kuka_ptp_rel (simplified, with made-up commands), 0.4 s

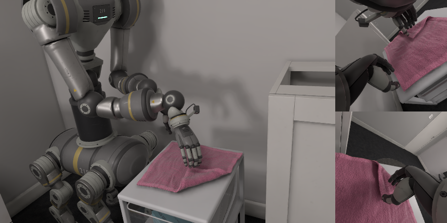R joints 32 -4 -16 85 -31 -76 57, 628 -127 670, 0 0 -100, 78 -62 0, 35, tips 13 16 104, 18 63 105, 3 63 106, -10 64 102, -23 65 92. L joints 6 -5 -29 110 -31 -64 31, 479 7 680, 5 0 -100, -100 -4 -5, 28, tips 12 -19 105, 18 -60 105, 3 -60 105, -10 -60 102, -23 -62 92. Torso joints 186. Camera 1005 -783 1152, -53 76 -37, 84 53 -12

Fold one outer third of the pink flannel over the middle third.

R: PTP_REL {A1 0.93, A2 2.79, A3 -3.49, A4 -3.13, A5 2.38, A6 1.28, A7 3.93}
L: PTP_REL {A1 0.06, A2 0.06, A3 0.01, A4 -0.27, A5 0.09, A6 0.06, A7 0.13}
L: GRIP(28.0)
